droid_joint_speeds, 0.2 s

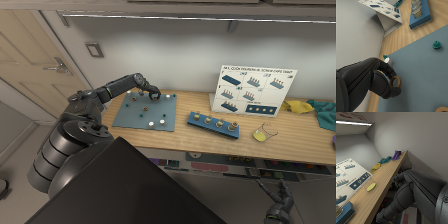R joints -35 28 -2 121 -42 -21 146, 411 -271 919, 77 54 -34, 57 -82 0, 81, tips 13 -10 103, 18 89 104, 4 90 105, -11 90 102, -24 88 86. L joints 28 63 -36 70 96 -50 -49, 520 454 898, 0 1 -100, -83 55 0, 27, tips 12 -18 104, 20 -57 105, 5 -58 105, -8 -33 50, -18 -33 45. Torso joints 810. Base. Head 36 52. Camera 112 45 1473, 50 36 -79, 59 -81 0

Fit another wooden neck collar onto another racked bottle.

[0.00, 0.01, 0.00, 0.02, 0.01, -0.01, 0.00, 0.00, 0.000, 0.000, 0.000, 0.000, 0.000, 0.000, 0.000, 0.000, 0.000, 0.000, 0.000, 0.000, 0.000, 0.000, 0.000, 0.37, -0.12, -0.33, 0.40, -0.34, -0.03, 0.57, 0.85, 0.001, -0.007, -0.001, -0.002, 0.007, 0.003, 0.002, 0.007, 0.005, 0.000, -0.005, -0.005, -0.002, -0.005, -0.004, -0.004, 0.000, 0.000, 0.00, 0.00, 0.00]
